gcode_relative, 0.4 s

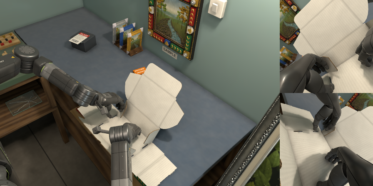R 484 -55 17, 2 0 -100, 80 61 2, 66, tips 15 6 124, 21 87 125, 4 87 125, -12 87 122, -28 89 109. L 526 91 49, 11 0 -99, -99 -3 -11, 43, tips 15 -18 125, 21 -75 126, 4 -76 125, -12 -77 122, -28 -78 109. Base. Camera 131 -576 928, 45 55 -70, 78 -63 0

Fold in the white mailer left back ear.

T1 G91 G1 X-0.1 Y-0.1 Z-0.5 A0.0 B0.0 C0.0 S51.2
T1 M100 (thumb) 0.7 1.0 0.0
T2 G91 G1 X12.9 Y-15.0 Z-17.4 A0.2 B-0.7 C0.1 S42.7
T2 M100 (index) -0.6 -1.2 -0.9
